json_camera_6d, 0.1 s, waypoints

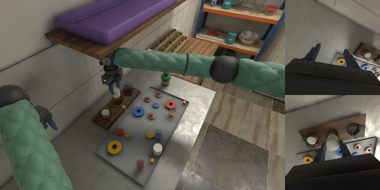R -148 -31 823, 1 69 73, 54 -62 57, 42. L -366 157 570, 0 68 73, 38 -68 63, 75. Base. Camera 725, -1 -69 -73
{"right": {"position": [-0.148, -0.031, 0.823], "rotation": [-0.842, -0.387, 0.376, 0.540, -0.617, 0.573], "gripper": 0.042}, "left": {"position": [-0.366, 0.157, 0.570], "rotation": [-0.925, -0.276, 0.260, 0.379, -0.677, 0.631], "gripper": 0.075}, "base": [0.000, 0.000, 0.000]}

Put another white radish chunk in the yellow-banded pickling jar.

{"right": {"position": [-0.148, -0.007, 0.848], "rotation": [-0.842, -0.389, 0.373, 0.539, -0.621, 0.570], "gripper": 0.039}, "left": {"position": [-0.367, 0.158, 0.571], "rotation": [-0.925, -0.271, 0.267, 0.380, -0.672, 0.635], "gripper": 0.075}, "base": [0.000, 0.000, -0.001]}
